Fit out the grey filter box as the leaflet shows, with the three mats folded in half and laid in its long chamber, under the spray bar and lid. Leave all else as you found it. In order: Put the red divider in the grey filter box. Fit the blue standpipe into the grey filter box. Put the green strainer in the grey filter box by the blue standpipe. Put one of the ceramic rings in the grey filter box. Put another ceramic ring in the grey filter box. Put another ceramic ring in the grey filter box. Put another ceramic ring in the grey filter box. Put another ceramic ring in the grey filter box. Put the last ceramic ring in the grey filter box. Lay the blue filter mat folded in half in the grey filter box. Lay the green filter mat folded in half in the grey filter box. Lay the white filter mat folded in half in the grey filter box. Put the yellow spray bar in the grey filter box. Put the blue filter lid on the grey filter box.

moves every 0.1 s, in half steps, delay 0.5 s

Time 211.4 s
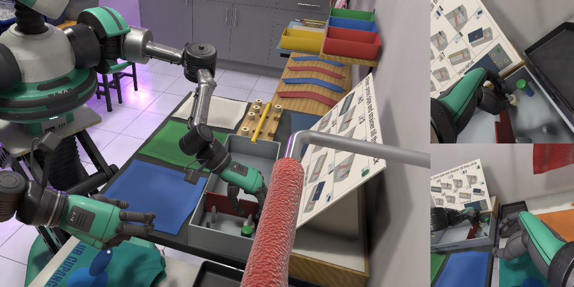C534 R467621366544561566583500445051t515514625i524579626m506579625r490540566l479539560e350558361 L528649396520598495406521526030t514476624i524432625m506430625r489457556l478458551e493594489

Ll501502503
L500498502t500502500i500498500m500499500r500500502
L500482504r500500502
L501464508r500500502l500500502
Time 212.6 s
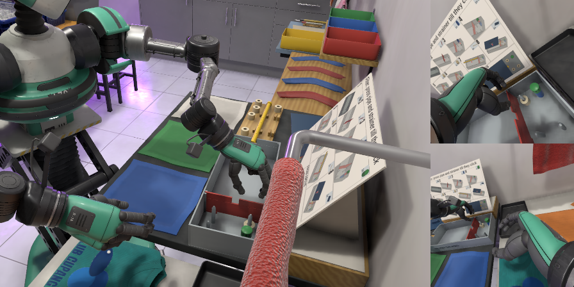C534 R467621366544561566583500445051t515514625i524579626m506579625r490540566l479539560e350558361 L528636403518598496405518526033t515477624i524429625m506429625r490460565l478462559e495589495

L505500607505500513500
L505500607505500513500
L505500607503498512500
L505498607503498512500
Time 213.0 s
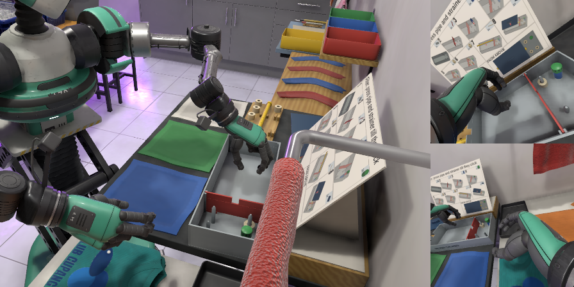C534 R467621366544561566583500445051t515514625i524579626m506579625r490540566l479539560e350558361 L529635424510599498404511526033t515477624i524429625m506429625r490460566l479461560e496587515

L505498607503500512500
L505498607503500512500
L505500607503498510500
L505500607505498511500
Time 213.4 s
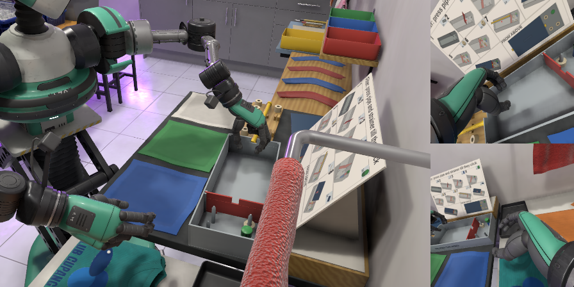C534 R467621366544561566583500445051t515514625i524579626m506579625r490540566l479539560e350558361 L530635446502600500403502525033t515477624i524429625m506429625r490460566l479461560e492587535

L505500607505500513500
L506504605503500512500
L510514601501498508500e445504549
L512526598502498504500e446508541
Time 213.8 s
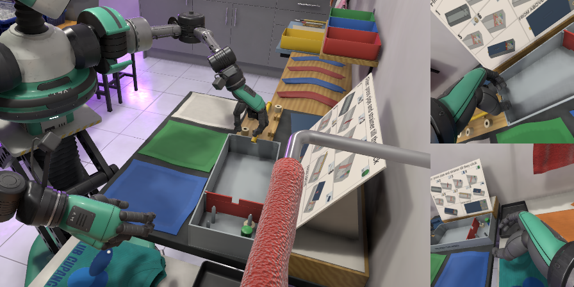C534 R467621366544561566583500445051t515514625i524579626m506579625r490540566l479539560e350558361 L530635471493600502403493524033t515477624i524429625m506429625r490460566l479461560e480587557

L514546582502500502500
L512564561
L509566535
L504556517
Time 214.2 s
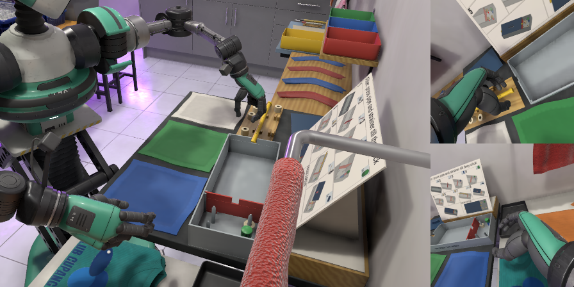C534 R467621366544561566583500445051t515514625i524579626m506579625r490540566l479539560e350558361 L531636490486599503404486524033t515477624i524429625m506429625r490460566l479461560e471586566

L502532504
L498512500
hold
hold
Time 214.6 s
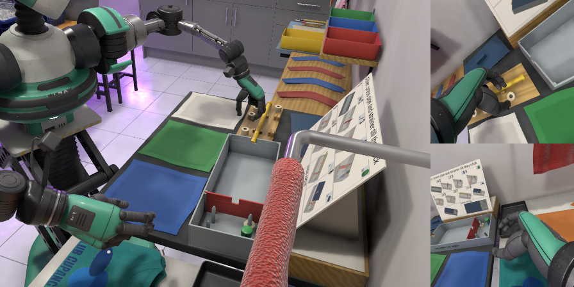C534 R467621366544561566583500445051t515514625i524579626m506579625r490540566l479539560e350558361 L534646505485599504404484524033t515477624i524429625m506429625r490460566l479461560e462587573

L500500500
L500504500
L500508500
L498510500
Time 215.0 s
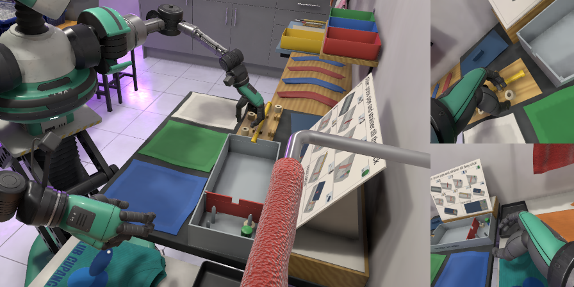C534 R467621366544561566583500445051t515514625i524579626m506579625r490540566l479539560e350558361 L534652506485599504404484523033t515477624i524429625m506429625r490460566l479461560e462587573

L496512500
L496512500
L498512500
L500510500
L500510500
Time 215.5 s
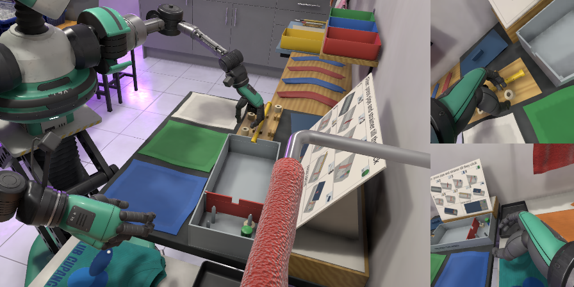C534 R467621366544561566583500445051t515514625i524579626m506579625r490540566l479539560e350558361 L534653507485599504404484523033t515477624i524429625m506429625r490460566l479461560e462587573

L500512500
L500512500
L500512500
L498510500
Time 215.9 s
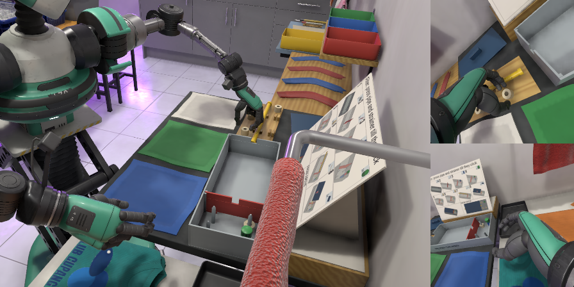C534 R467621366544561566583500445051t515514625i524579626m506579625r490540566l479539560e350558361 L533656506485599504404484523033t515477624i524429625m506429625r490460566l479461560e462587573

L500500500
L500498500
Lm500498500
Lm500499500
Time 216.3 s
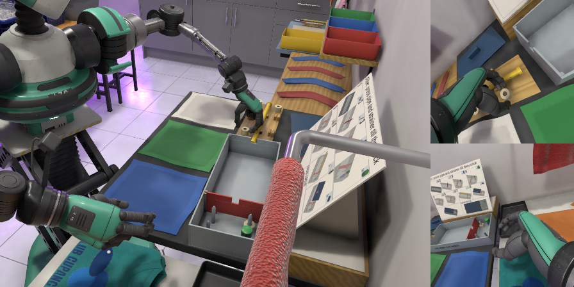C534 R467621366544561566583500445051t515514625i524579626m506579625r490540566l479539560e350558361 L533658506485599504404484523033t515477624i524429625m506429625r490460566l479461560e463587573

hold
hold
Lt500499500
L498500502497496492500t501497500m500501500
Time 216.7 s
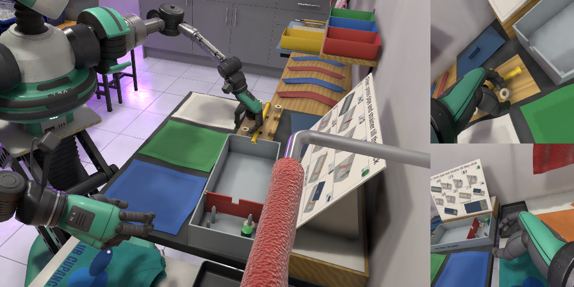C534 R467621366544561566583500445051t515514625i524579626m506579625r490540566l479539560e350558361 L534658506485599504404484523033t515477624i524429625m506430625r490460566l479461560e463587573

L494502503494488479500t501492499i500503500m500503500r500499499l500500499
L492502503494488479500t501486497i499506499m500507498r500500497l500500497
Lt500502500i500501500m500500501r500500499l500500499
L500502500m500498501r500500502l500500501
L500508500t499507501i500498501r500500502
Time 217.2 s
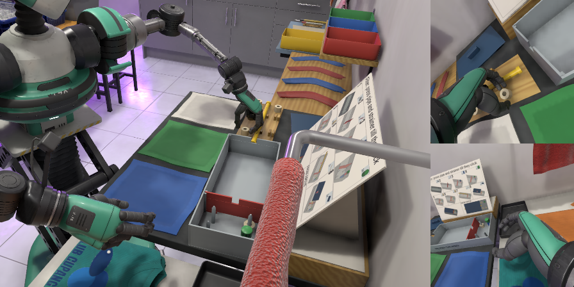C534 R467621366544561566583500445051t515514625i524579626m506579625r490540566l479539560e350558361 L534658506487599504404486523032t515476624i524429625m506429625r490460566l479461560e462586573

L500508500t500503501i500499501
hold
Lt500499500
hold
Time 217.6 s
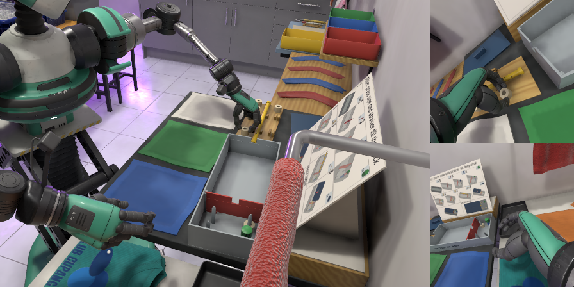C534 R466620366544561566583499445051t515514625i524579626m506579625r490540566l479539560e350558361 L533659507496600500402496518025t515472624i523432625m506432625r490460564l479461558e459586575

Lt500498500i500503500m500502500
Lt500495500i500507500m500506500
Lt500495500
Lt500495500i500507500m500506500
Lt500498499i500503499m500501499
Lt501491498i499505498m500503498r500500499l500500499
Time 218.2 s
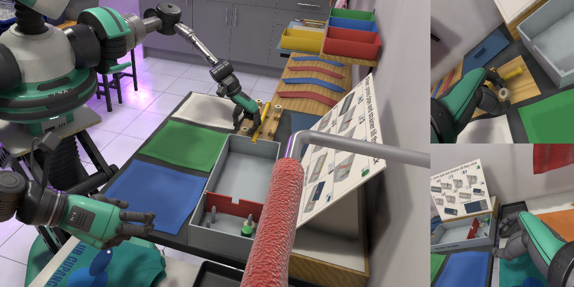C534 R467621366544561566583500445051t515514625i524579626m506579625r490540566l479539560e350558361 L533660507496600501402496518030t515476624i524430626m506430626r490460566l479461559e459586575

Lt502484495i499507497m500506497r500500497l501500497
Lt502481494i499509497m500508497
Lt502482495r500500497l501499497
Li498510497r500500497
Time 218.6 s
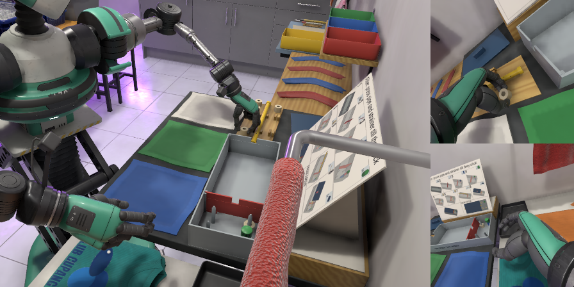C534 R467621366544561566583500445051t515514625i524579626m506579625r490540566l479539560e350558361 L533660507496600501402496518022t515473625i524436626m506436626r490460566l478461559e459586575

Lm499508497l500500498
Lr500500497l500500498
hold
Lr500499497l500499498
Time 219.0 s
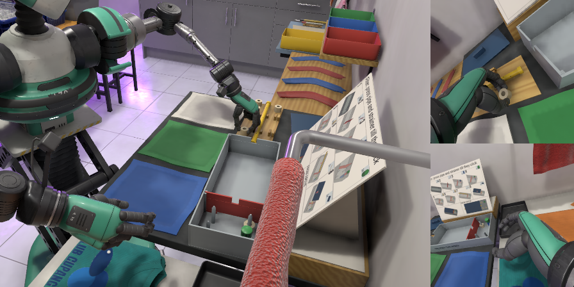C534 R467621366544561566583500445051t515514625i524579626m506579625r490540566l479539560e350558361 L533660507496600501402496518020t515471624i524437626m507436625r490460563l479461557e459586575

hold
hold
L500478500r500499499l500499499
L500454500
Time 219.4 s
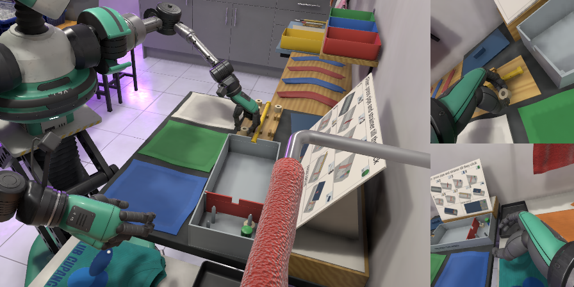C534 R467621366544561566583500445051t515514625i524579626m506579625r490540566l479539560e350558361 L533660507496600501402496518020t515471624i524437626m506436625r490460559l479460554e459586575

L500424500
L498408498r499499499l500500499
L495410485
L491428465500498500500
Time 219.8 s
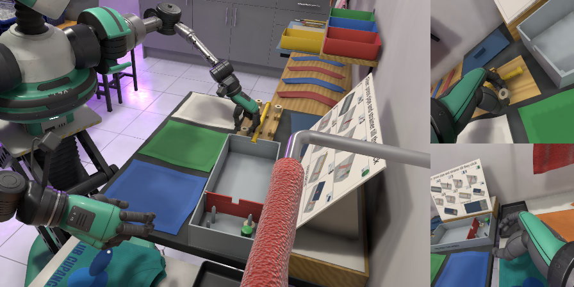C534 R467621366544561566583500445051t515514625i524579626m506579625r490540566l479539560e350558361 L533660507496600501402496518020t515471624i524437626m506436625r490459557l478459552e459586575

L486456438500496500500
L478478415500494500500
L473492403500494500500
L474498399500492500500
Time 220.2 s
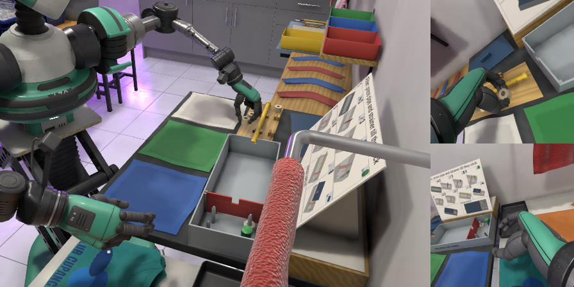C534 R467621366544561566583500445051t515514625i524579626m506579625r490540566l479539560e350558361 L533646507496600500402496518020t515471624i524437626m506436625r490458556l478458551e457585576

L472498397500492500500
L472498397500492500500
L472498397500492500500
L474500397500492500500e567504410
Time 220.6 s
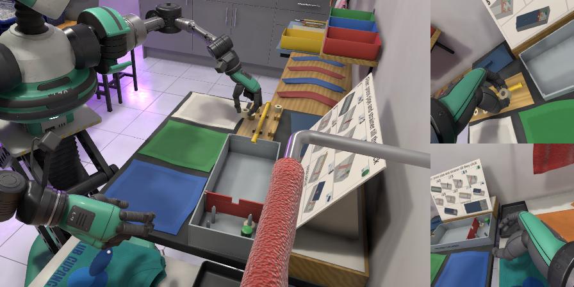C534 R467621366544561566583500445051t515514625i524579626m506579625r490540566l479539560e350558361 L529636493496600500401496515020t515471624i524437626m506436625r490458556l478458551e467586570

L472498397500494502500
L474496397500494500500
L472498397500492500500
L472500397500492500500
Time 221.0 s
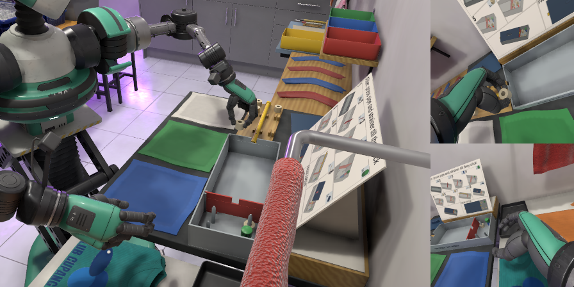C534 R467621366544561566583500445051t515514625i524579626m506579625r490540566l479539560e350558361 L525636474496600500401496510020t515471624i524437626m506436625r490458556l478458551e478587559

L472498399500492500500e527498392
L474498399498492500500
L474496397498494500500
L472498397500494500500
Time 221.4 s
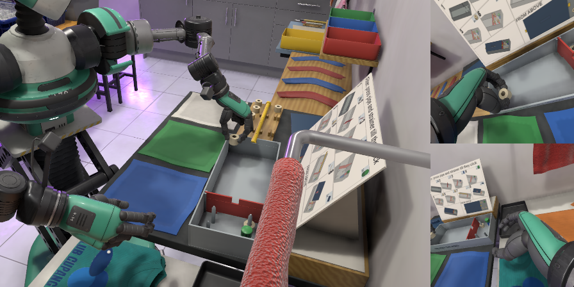C534 R467621366544561566583500445051t515514625i524579626m506579625r490540566l479539560e350558361 L518635451496600500400496504020t515471624i524437626m506436625r490458556l478458551e493588534

L472498399500492500500
L472498399498492500500e483496392
L472498397498494500500e474494393
L474500399498494498500e466494394
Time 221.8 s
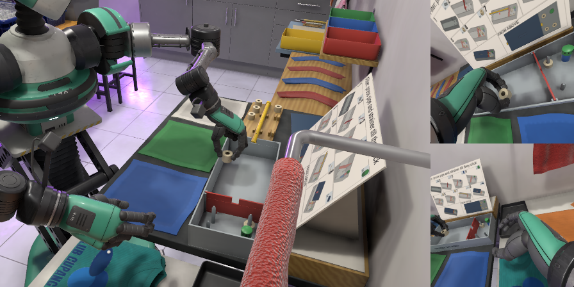C534 R467621366544561566583500445051t515514625i524579626m506579625r490540566l479539560e350558361 L514635432496600500400496499020t515471624i524437626m506436625r490458556l478458551e496588517

L477516411500494500500
L481530428498494500500
L489542453
L496542476
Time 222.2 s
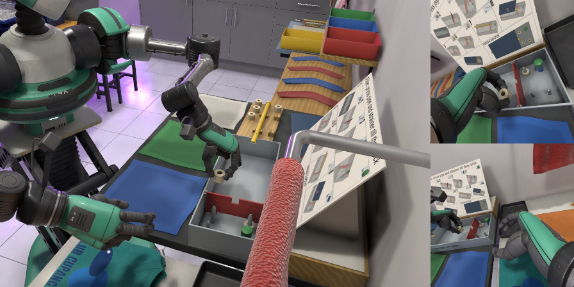C534 R467621366544561566583500445051t515514625i524579626m506579625r490540566l479539560e350558361 L507635408495600499400495493020t515471624i524437626m506436625r490458556l478458551e493588489

L501528492
Lt501483495m500507498r500499500
hold
hold
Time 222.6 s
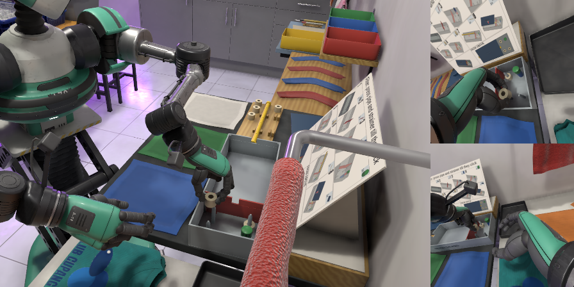C534 R466621366544561566583500445051t515514625i524579626m506579625r490540566l479539560e350558361 L503638393495600500401495489020t515471624i524437626m506436625r490458556l478458551e488589475

hold
hold
L500500502
hold
